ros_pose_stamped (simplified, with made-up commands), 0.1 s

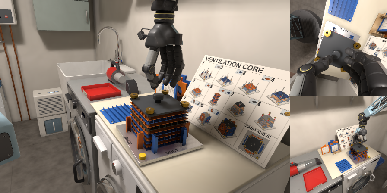R 588 -166 228, 1 0 -100, 100 -7 1, 34, tips 0 -30 176, 30 27 178, 0 27 178, -30 27 178. Base. Camera 92 -519 402, 71 60 -36, 65 -76 3
pose: {position: {x: 0.5876, y: -0.1659, z: 0.2284}, orientation: {x: 0.730, y: 0.684, z: 0.002, w: 0.003}}
gripper: {position: 0.0336}
thumb: {thumb_x: 0.0000, thumb_y: -0.0295, thumb_z: 0.1761}
index: {index_x: 0.0303, index_y: 0.0271, index_z: 0.1779}
middle: {middle_x: 0.0000, middle_y: 0.0274, middle_z: 0.1784}
ring: {ring_x: -0.0303, ring_y: 0.0271, ring_z: 0.1778}
base: {forward: 0.0000, left: 0.0000, turn_left: 0.000}

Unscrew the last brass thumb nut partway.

pose: {position: {x: 0.5775, y: -0.1696, z: 0.2280}, orientation: {x: 0.848, y: 0.530, z: 0.002, w: -0.001}}
gripper: {position: 0.0335}
thumb: {thumb_x: 0.0000, thumb_y: -0.0297, thumb_z: 0.1760}
index: {index_x: 0.0303, index_y: 0.0268, index_z: 0.1779}
middle: {middle_x: 0.0000, middle_y: 0.0281, middle_z: 0.1776}
ring: {ring_x: -0.0303, ring_y: 0.0269, ring_z: 0.1779}
base: {forward: 0.0001, left: 0.0000, turn_left: 0.000}
